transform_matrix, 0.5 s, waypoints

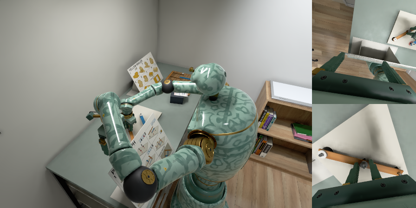R 577 26 49, 0 -1 -100, 96 -28 0, 30. L 417 343 345, 0 0 -100, 0 -100 0, 110. Base. Camera 61 700 937, 33 -71 -63, -90 -43 1
right matrix: 0.280 0.960 -0.001 0.577 0.960 -0.280 -0.006 0.026 -0.006 0.001 -1.000 0.049; gripper: 0.030
left matrix: 1.000 0.000 0.004 0.417 0.000 -1.000 0.001 0.343 0.004 -0.001 -1.000 0.345; gripper: 0.110
base: 0.000 0.000 0.000

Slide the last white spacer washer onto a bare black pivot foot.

right matrix: 0.472 0.882 -0.001 0.549 0.882 -0.472 -0.002 -0.078 -0.002 0.000 -1.000 0.192
left matrix: 1.000 0.001 0.004 0.417 0.001 -1.000 0.001 0.343 0.004 -0.001 -1.000 0.345
